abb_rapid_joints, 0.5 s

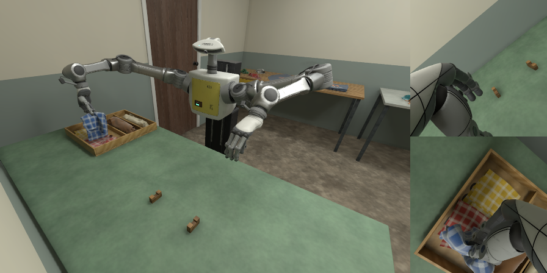R joints 89 77 -91 66 -60 85 -84, 660 -388 993, 2 76 -65, -2 -65 -76, 0, tips 17 43 136, 25 56 136, 8 58 137, -11 51 131. L joints 51 116 -54 134 66 -36 54, 543 442 1023, 20 -2 -98, -97 9 -20, 64, tips 12 -11 134, 25 -91 135, 7 -91 135, -12 -91 131. Torso joints 605. Base. Camera 1074 667 1410, -72 -49 -50, -58 81 3
T_ROB_R: MoveAbsJ [89.3,77.2,-90.7,65.8,-60.3,85.4,-84.1], vmax, fine, tool0;
T_ROB_R: g_MoveTo 0.0;
T_ROB_R: Set_thumb [17.2,43.2,135.5];
T_ROB_R: Set_index [24.8,55.8,136.2];
T_ROB_R: Set_middle [8.3,57.8,137.1];
T_ROB_R: Set_ring [-11.3,51.0,131.3];
T_ROB_L: MoveAbsJ [51.0,115.6,-54.4,134.0,66.3,-35.6,54.0], vmax, fine, tool0;
T_ROB_L: g_MoveTo 64.1;
T_ROB_L: Set_thumb [12.0,-10.6,134.0];
T_ROB_L: Set_index [25.2,-91.2,135.2];
T_ROB_L: Set_middle [6.8,-90.7,135.3];
T_ROB_L: Set_ring [-11.6,-91.4,131.1];
Set_torso [605.1];
Set_base [0.0,0.0,0.0];

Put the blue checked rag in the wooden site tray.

T_ROB_R: MoveAbsJ [88.4,77.7,-92.9,64.5,-59.2,83.7,-87.1], vmax, fine, tool0;
T_ROB_R: Set_thumb [21.8,78.7,118.9];
T_ROB_R: Set_index [20.2,34.6,126.5];
T_ROB_R: Set_middle [6.1,45.0,130.4];
T_ROB_R: Set_ring [-11.3,51.8,131.4];
T_ROB_L: MoveAbsJ [51.0,115.6,-54.3,134.0,66.5,-35.7,53.9], vmax, fine, tool0;
T_ROB_L: g_MoveTo 64.3;
T_ROB_L: Set_thumb [11.8,-10.3,134.0];
T_ROB_L: Set_index [25.2,-91.4,135.2];
T_ROB_L: Set_middle [6.8,-90.3,135.3];
T_ROB_L: Set_ring [-11.6,-91.0,131.1];
Set_torso [604.2];
